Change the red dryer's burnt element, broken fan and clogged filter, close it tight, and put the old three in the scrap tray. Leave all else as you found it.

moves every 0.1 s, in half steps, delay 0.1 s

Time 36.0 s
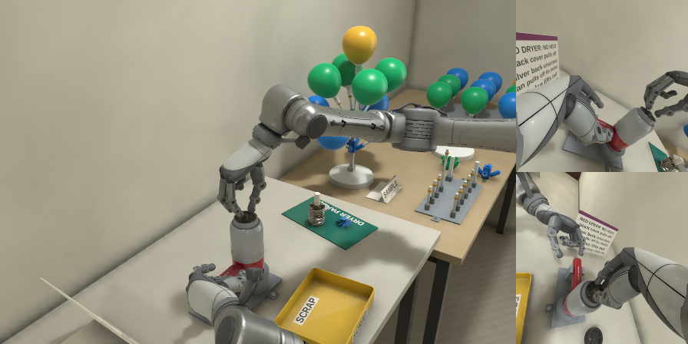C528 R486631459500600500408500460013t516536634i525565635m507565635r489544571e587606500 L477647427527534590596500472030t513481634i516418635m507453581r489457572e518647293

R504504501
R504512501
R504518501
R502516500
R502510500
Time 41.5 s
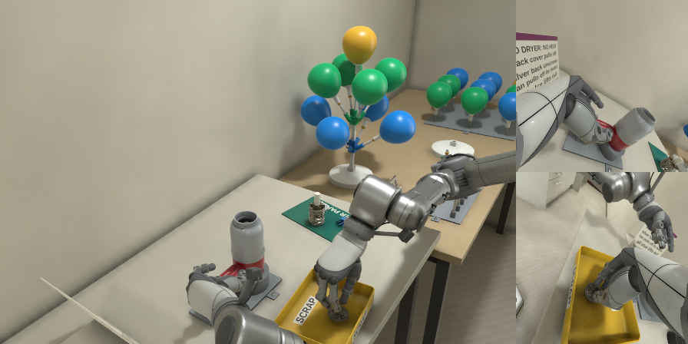C528 R533669430500600500417500445016t516533634i525566635m507565635r489546562e616641502 L477647427527533590596500472030t513481634i516418635m507453581r489457572e518647293

R502444498500538500500t498489500i500511500m500511501r500499506
R502444500500538500500t498489500i500510500m500511501r500500504
R502442500500538500500t498489500i500511500m500511500r500500503
R502442500500538500500t498489500i500511500m500511500r500500502
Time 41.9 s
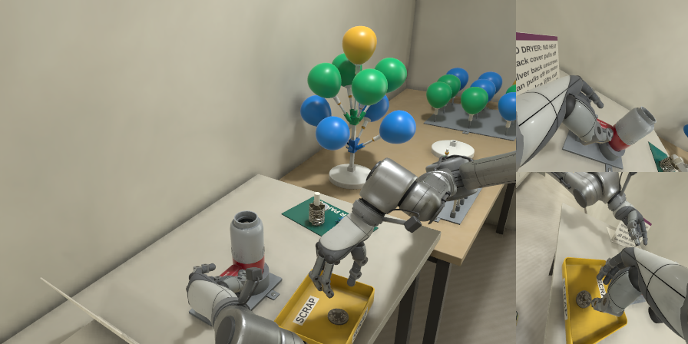C528 R533659430500600500406500467041t514521634i525579635m507579635r489544569e612640500 L477647427527533590596500472030t513481634i516418635m507453581r489457572e518647293

R502444498502538500500t498489500i500511500m500511500
R500444500502536500500t498489500i500511500m500511500
R498448502500536498500t498490500i500510500m500510500
R496450503500538500500t499494500e450454494
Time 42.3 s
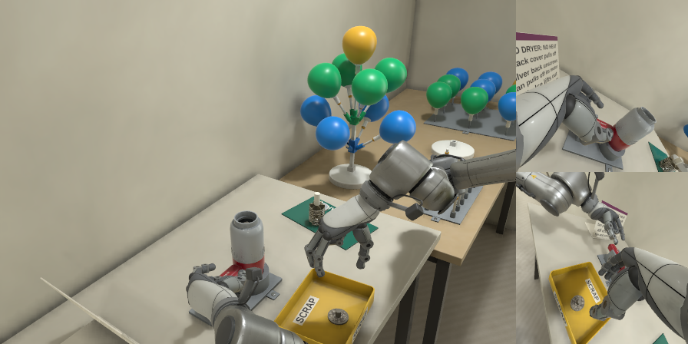C528 R533645430500600500400500498073t511506634i525595636m507595635r489544571e601637496 L477647427527533590596500472030t513481634i516418635m507453581r489457572e518647293

R491454507502538500500t500498500e452426512
R487460510502536500500e456414514
R482464514500536500500e462414513
R476470515500538500500e464416510
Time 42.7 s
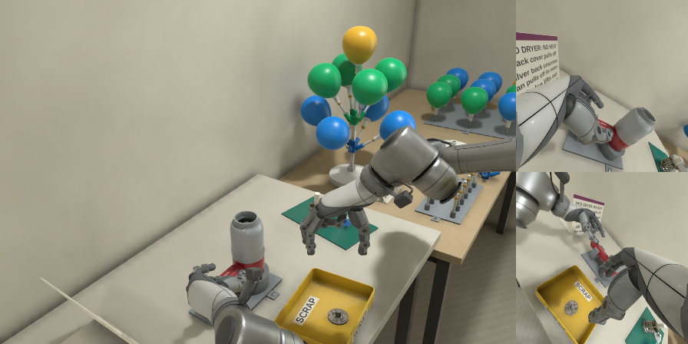C528 R530637432500600500403500523081t511502634i525599636m507599635r489544571e593625497 L477647427527533590596500472030t513481634i516418635m507453581r489457572e518647293

R471474519500538500500e469416506
R467478522500538500500e473418505
R464482526500538500500e476420501
R460486527500538500500e476426495
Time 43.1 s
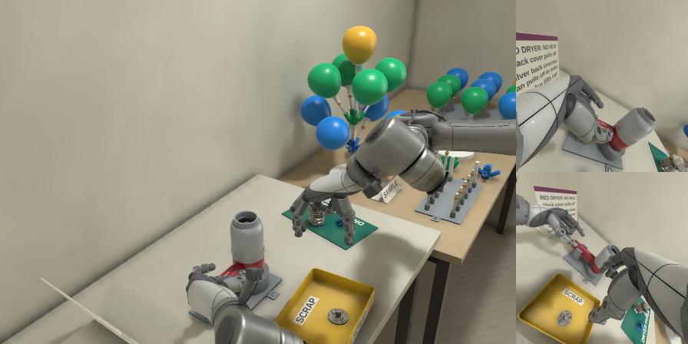C528 R523632436500600500415500553081t511502634i525599636m507599635r489544571e585602499 L477647427527533590596500472030t513481634i516418635m507453581r489457572e518647293

R458486527500536500500e477422491
R456488529500536500500e477422487
R456488529500538502500e478428483
R456488529500538502500e479430477
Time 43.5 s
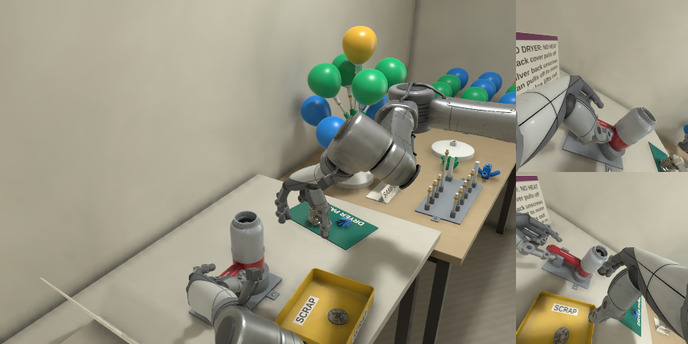C528 R514630442501600500431501572081t511502634i525599636m507599635r489544571e581590497 L477647427527533590596500472030t513481634i516418635m507453581r489457572e518647293

R458490529502536500500e478428471
R458490529502536500500e478432467
R456488529500538502500e477436461
R456488529500538502500e474444454
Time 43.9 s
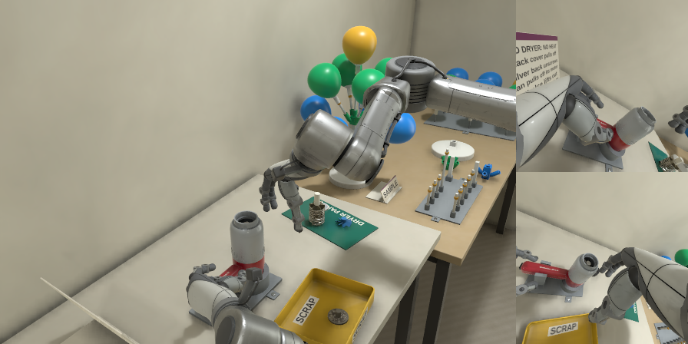C528 R504628448501600500454500589081t511502634i525599636m507599635r489544571e577574491 L477647427527533590596500472030t513481634i516418635m507453581r489457572e518647293

R458488529500538502500e474448450
R458488529502536502500e473460446
R458490529502536502500e469472442
R461498523500536500500e469484440
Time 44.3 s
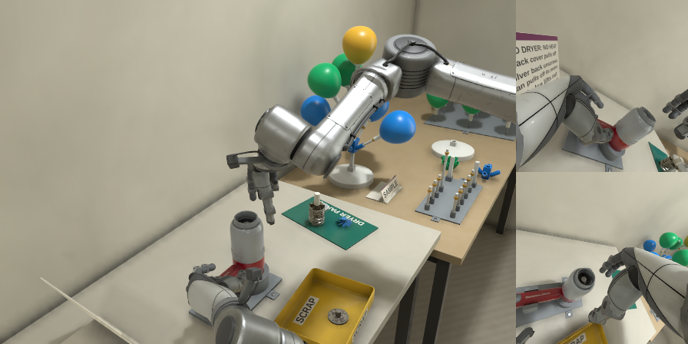C528 R494626454500600500481500598081t511502634i525599636m507599635r489544571e571563481 L477647427527534590596500472030t513481634i516418635m507453581r489457572e518647293

R469504520500538500500e467508443
R480518514502538502500e472528454
R489532509502534502500e475536460
R497538506502520500500
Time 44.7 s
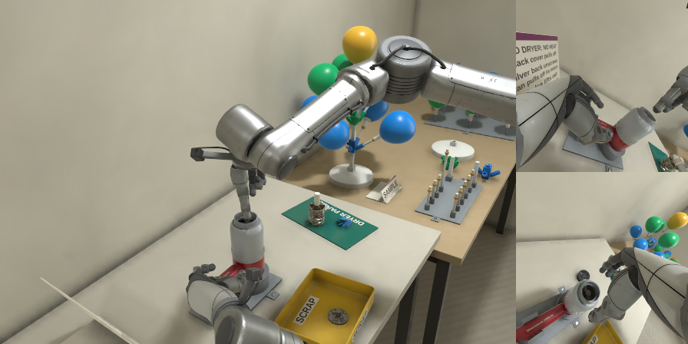C528 R486628459500600500509500600081t511502634i525599636m507599635r489544571e565563470 L477647427527533590596500472030t513481634i516418635m507453581r489457572e518647293

R502540500
R504538501
R504538501500500502500
R504536501
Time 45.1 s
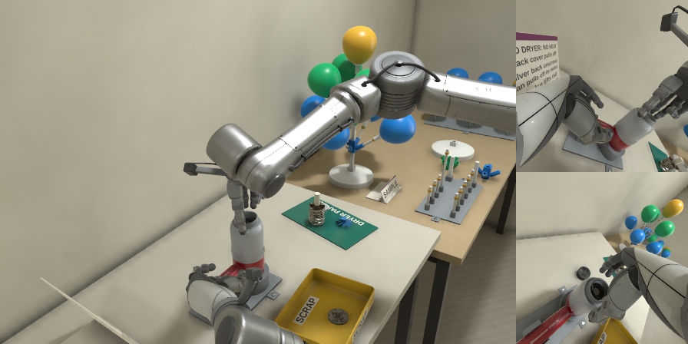C528 R486636459501600500518500598081t511502634i525599636m507599635r489544571e563569467 L477647427527534590596500472030t513481634i516418635m507453581r489457572e518647293

R504530501
R504518501
hold
hold
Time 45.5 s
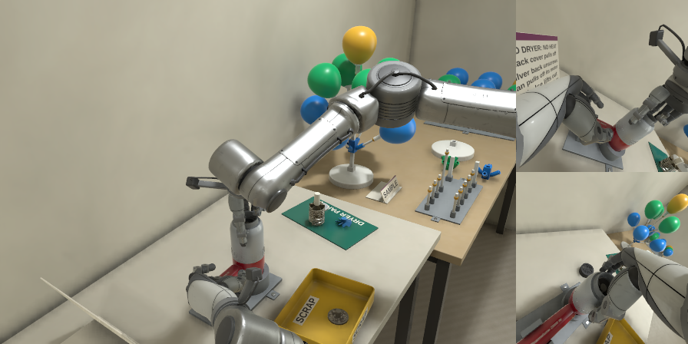C528 R486643459500600500518500598081t511502634i525599636m507599635r489544571e562573467 L477647427527534590596500472030t513481634i516418635m507453581r489457572e518647293

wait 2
Rt500501500i500499500m500498500
Rt501504500i500495500m500495500
Rt501507500i500492500m500492500
Rt502510500i500490500m500490500
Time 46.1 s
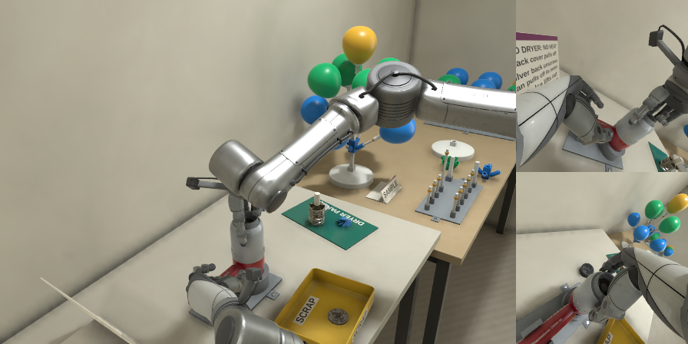C528 R486643459500600500518500598073t511506634i525595636m507595635r489544571e562573467 L477647427527533590596500472030t513481634i516418635m507453581r489457572e518647293

Rt502511500i500490500m500490500
R504498499t500507500i500497500m500496499
Rt501527497i499489499m500488497r500500498
Rt504545491i498480498m500479495r500500497
R504498501500492500500t504550487i498476497m500476494r500500497
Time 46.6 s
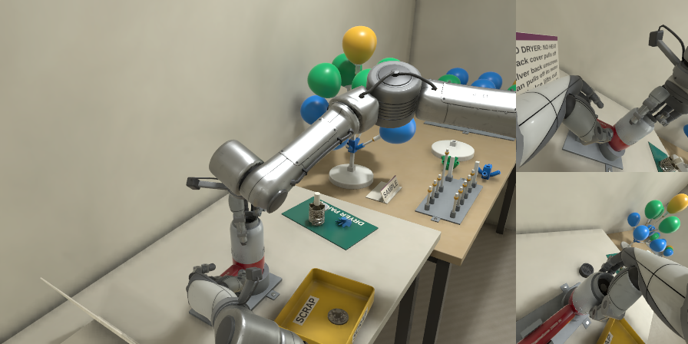C528 R486643459500600500518500598067t512508634i526591636m507593635r489544570e562573467 L477647427527533590596500472030t513481634i516418635m507453581r489457572e518647293

R504496501500454500500t505551486i498473496m499473493r500500497
R504496502500414500500t505550486r500500497e539472570
R506496503498394500500t505550486r500500497
R506496503498388500500t505550485r500501497e559480588
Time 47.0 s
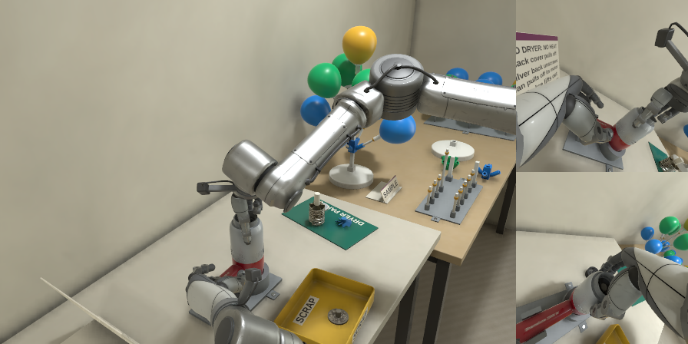C528 R485643459500600501486499599065t512510634i526591636m506592635r489544566e566570475 L476647427527533590596500472030t513481634i516418635m507453581r489457572e518647293

R506496503498388502500t505550485i497473495r500501497
R506498503500388502500t505550485r500501497e564500581
R506498503500388500500t504550486r500501497
R506496503498390500500t504549486m500473493e552498553
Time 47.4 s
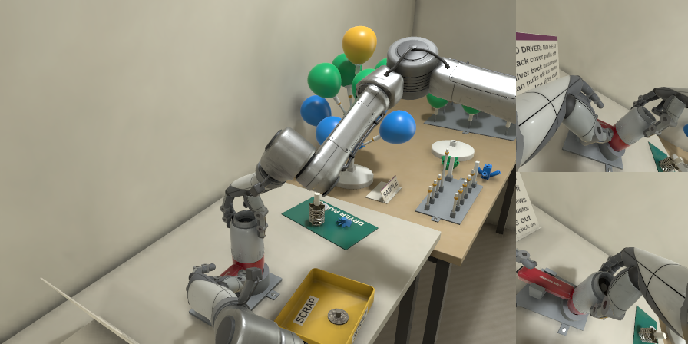C528 R486643459500600501418500557065t512510634i526591635m506592635r489545562e579567493 L477647427527534590596500472030t513481634i516418635m507453581r489457572e518647293

R504496502498402502500t504548487i497474496m500474494r500501499
R504498502498414500500t504546488i497475496m500475494e517474508
R503498504498422500500t503544489i497476496m500476494
R499496506498428500500t503544490i498477497m500476495
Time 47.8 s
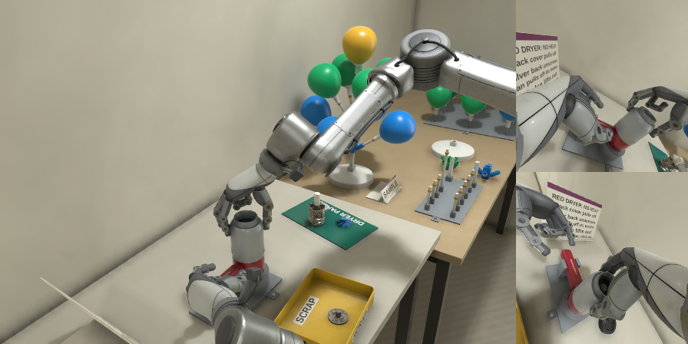C528 R486643459501600501402501480065t512510634i526591635m506592635r489546560e587563500 L477647427527534590596500472030t513481634i516418635m507453581r489457572e518647293

R499496504498434500500t503544490m500477495e493552507
R502498502500432500500t503544490e494602515
R504498502500420500500t503543490e478630499
R504498502500408498500t503543490i497477497
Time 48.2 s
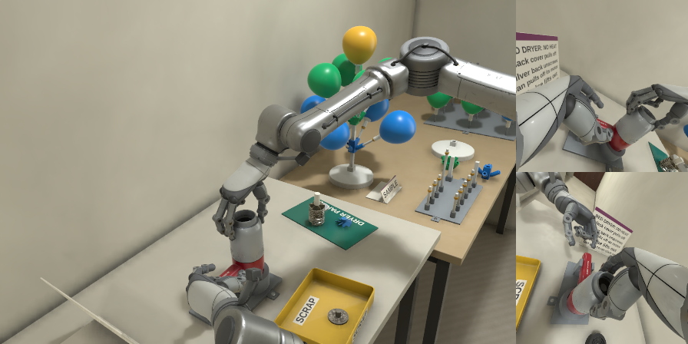C528 R486643459500600501420501440065t512510634i527591635m506592635r489546560e587572502 L477647427527534590596500472030t513481634i516418635m507453581r489457572e518647293

R504498502498398498500t503543490
R502498500500394498500t503545489i497476497m500476494
R504498499500422498500t503545489e422520397
R504498497500464498500t503545489
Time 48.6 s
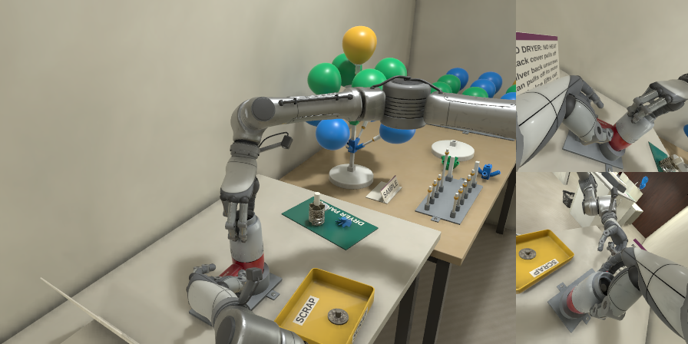C528 R485642460499600500488499401065t512510634i526591635m507592635r489546560e571588485 L477647427527533590596500472030t513481634i516418635m507453581r489457572e518647293

Rt503545489
Rt503545489
R506498501t503541491i497478497m500478495
R504498501t501519499i499490500m500490499
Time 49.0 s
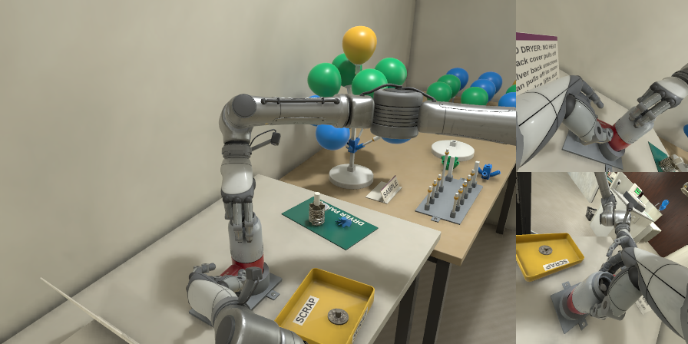C528 R486643460500600499496499400065t512510634i526591635m507592635r489546560e570589483 L477647427527534590596500472030t513481634i516418635m507453581r489457572e518647293

R504498501502502500500t500499500i500500501m500500501
Ri500501500m500501500
hold
R504498501502502500500t500501500i500501500m500500499
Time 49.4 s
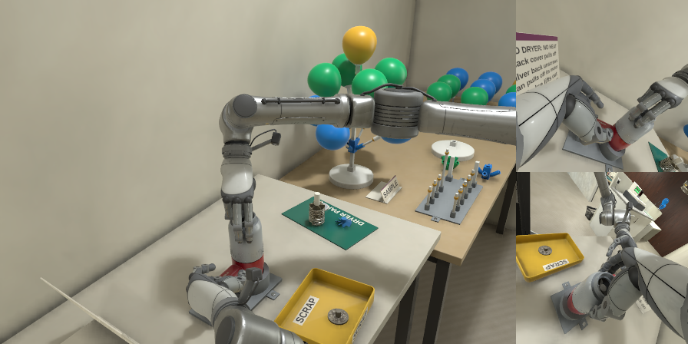C528 R486642459500600499495499400069t512507634i527592636m507594636r489546560e570589483 L477647427527533590596500472030t513481634i516418635m507453581r489457572e518647293

Rt500499500i500501500m500501500
R504498501t499496499i499505500m500505500r500499502
R504498501500502500500t499492499i499509499m500509500r500498505
Rt499494500i499511499m500509500r500499506
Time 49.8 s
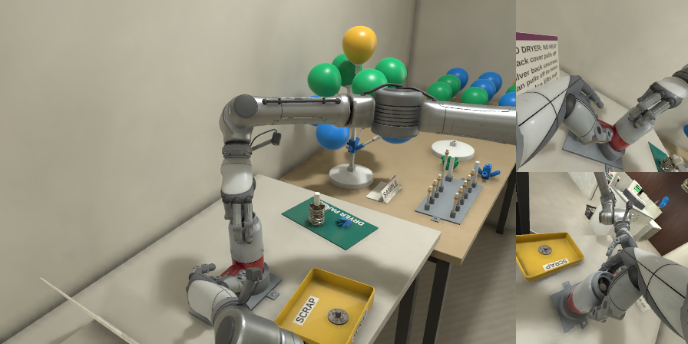C528 R486643460500600500494500400076t511505633i526597636m507598635r489546562e570589483 L477647427527533590596500472030t513481634i516418635m507453581r489457572e518647293

R504498501500502500500t500497501i499507500m500504500r500499506
R504498501502534500500t500501501i500500501m500499500r500499506
R504498501502576502500i500496500e564502585
R508496503500598502500i500495500m500497500
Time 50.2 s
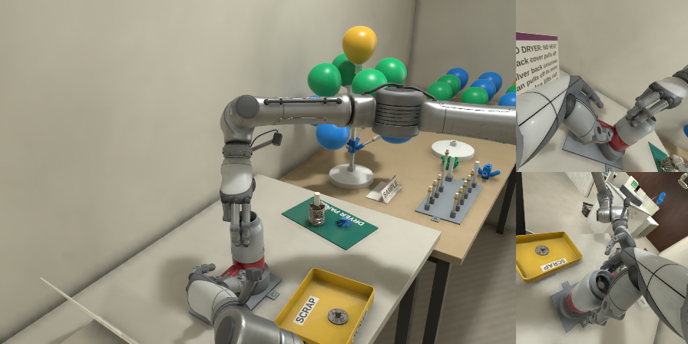C528 R485643460501600502476502403086t510501634i526604636m507603635r489544570e577589492 L476647427527533590596500472030t513481634i516418635m507453581r489457572e518647293

R510498501498600502500i500497500m500497500e567470573
R506498497498596504500
R505498495498590504500
R505496495498588504500e520490517
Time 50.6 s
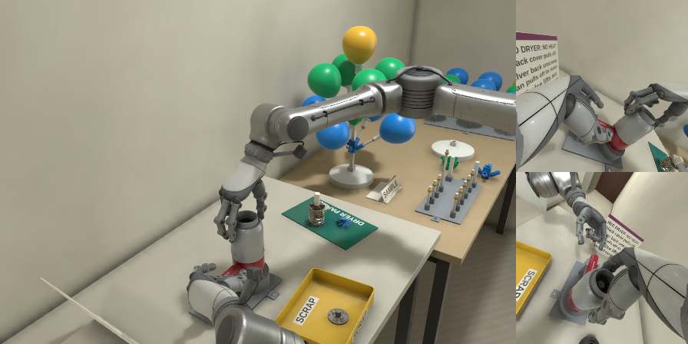C528 R486643460501600502423502436082t511502634i526600635m507600635r489543571e587583503 L477647427527534590596500472030t513481634i516418635m507453581r489457572e518647293

R504498497500592502500
R502498498500596502500
R502498498500602502500
R502498496502606502500
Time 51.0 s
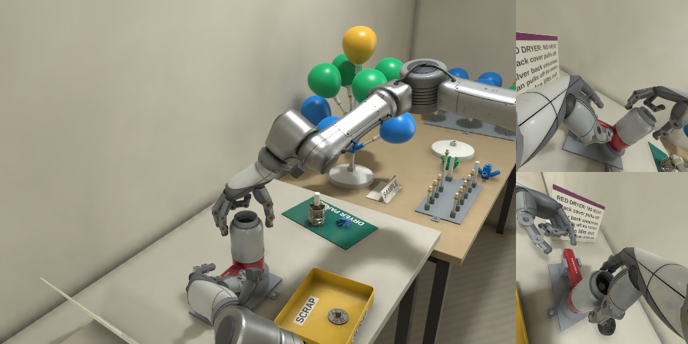C528 R486643460501600500400501499082t511502634i526600636m507600635r489543571e589582504 L477647427527533590596500472030t513481634i516418635m507453581r489457572e517647293

R500498498502608502500
R500498498502610500500e431506429
R502498498502610500500
R502496498504610501500
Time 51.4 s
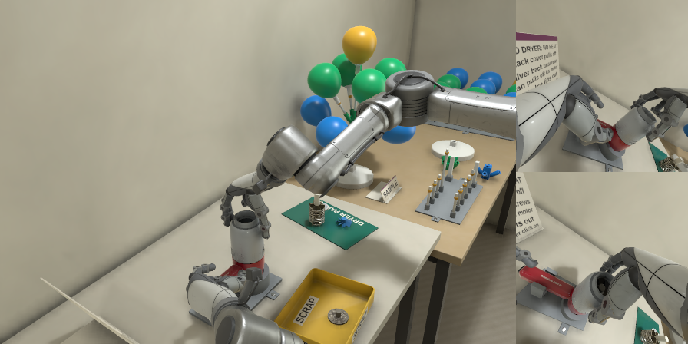C528 R486643459500600499430501571082t511502634i526600636m507600635r489543571e578585494 L477647427527534590596500472030t513481634i516418635m507453581r489457572e518647293

R504500499502610498500e432488399 Le498498504
R504500499502608496500e438448389 Le497498506
R504494501502576498500e457450414
R504492499502534500500
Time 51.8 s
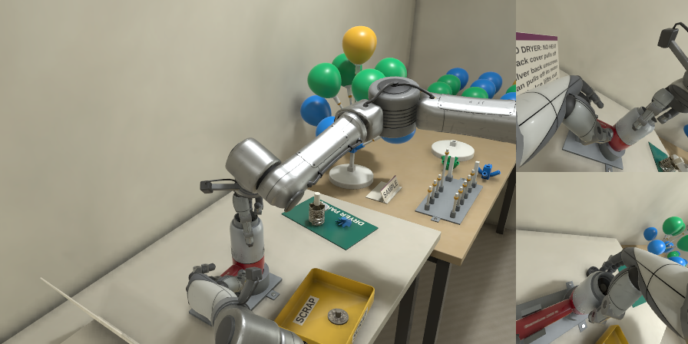C528 R486643459500600499503501600082t511502634i526600636m507600635r489543571e565581474 L477647427527534590596500472030t513481634i516418635m507453581r489457572e518647293

hold
hold
hold
R502498500
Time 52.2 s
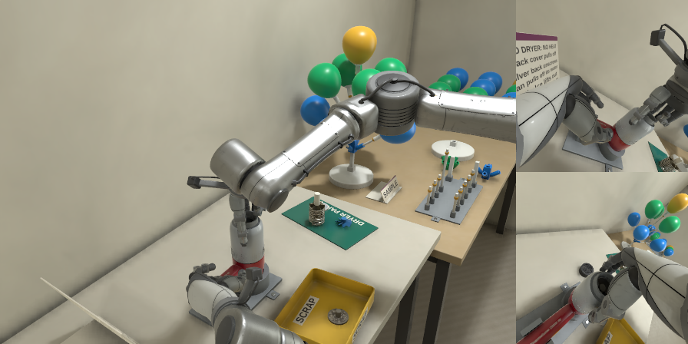C528 R486643459500600500518500598082t511502634i526600636m507600635r489543571e563578470 L477647427527534590596500472030t513481634i516418635m507453581r489457572e517647293

Rt500501500i500498500m500498500
Rt501504500i500495500m500494500e497498494
Rt501507500i500492500m500491500e497488492
R504498501500498500500t502510500i500490500m500489500
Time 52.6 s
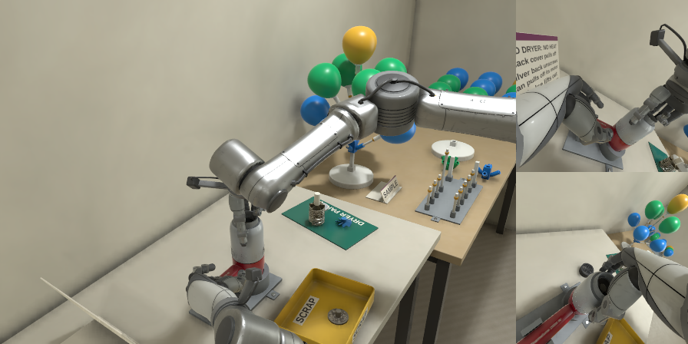C528 R486643459500600500518500598078t511503634i526598636m507597635r489543571e563578469 L477647427527533590596500472030t513481634i516418635m507453581r489457572e518647293

Rt502510500i500490500m500495500e497490492
Rt500503500i500499500m500498500
R502498498500486500500t500511500i499497500m500495499r500500498
R502498500500444500500t501519499i499493500m500491498r500500497
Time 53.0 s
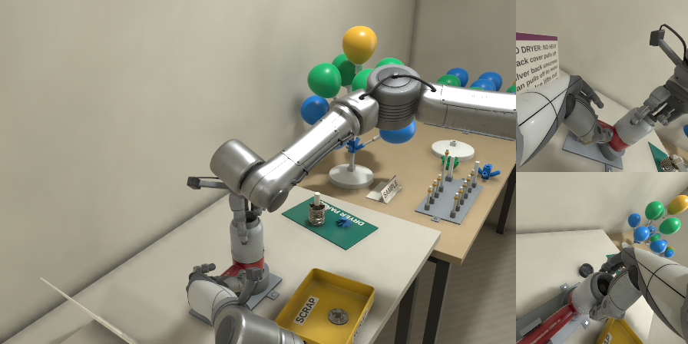C528 R486643459500600500516500599069t511507634i526592636m507592636r489543571e563575469 L477647427527533590596500472030t513481634i516418635m507453581r489457572e518647293

R504498501500408500500t501520499i499491500m500490498r500500497
R508496503498392502500t501521498i500489499m500488498r500500497
R506496503498390502500t501521498r500500497
R504498501500390500500t501521498r500500497
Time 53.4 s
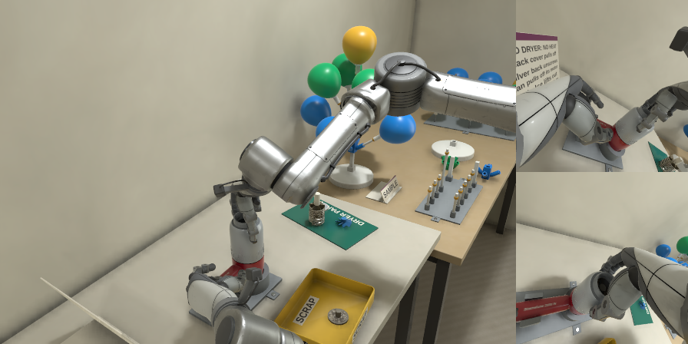C528 R486643459500600500461500592067t512509634i526592636m507592635r489544567e571572483 L477647427527533590596500472030t513481634i516418635m507453581r489457572e518647293

R504496501500390500500t501521498r500501497e561504572
R504496501498390500500t501521498r500501497
R504498502496394501500t500521498r500501497e550498549
R504496502496402501500t500520498
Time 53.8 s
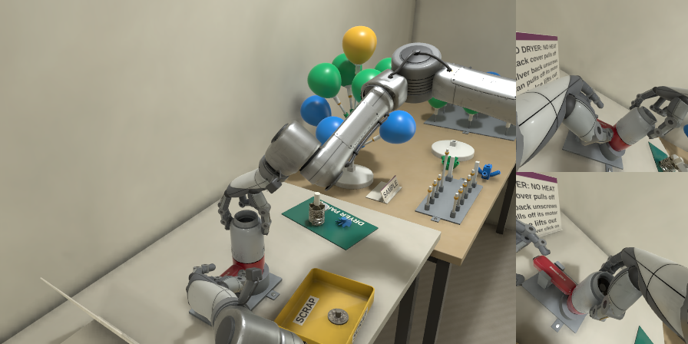C528 R486643459501600501406501534066t512509634i526591635m507592635r489544563e584572498 L477647427527533590596500472030t513481634i516418635m507453581r489457572e518647293

R504496502498408500500t500521498r500501498
R502498502498416500500t500520498
R501496504498422500500t500520498r500501499
R502496502498424500500t500521498r500501499e488562498
